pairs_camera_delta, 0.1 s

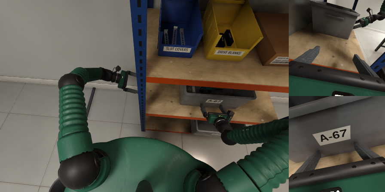R 424 67 896, 7 -50 86, 100 8 -4, 110. L -24 -75 935, 93 24 28, -9 89 -45, 110. Base. Head 10 63. Camera 884, 0 -45 -89

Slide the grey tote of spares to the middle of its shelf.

R: position x=-3 y=+20 z=-15 rotation rx=+0.1 ry=+0.1 rz=+0.1 | L: position x=+0 y=+0 z=+0 | base forward=+0 left=+0 turn_left=+0.0
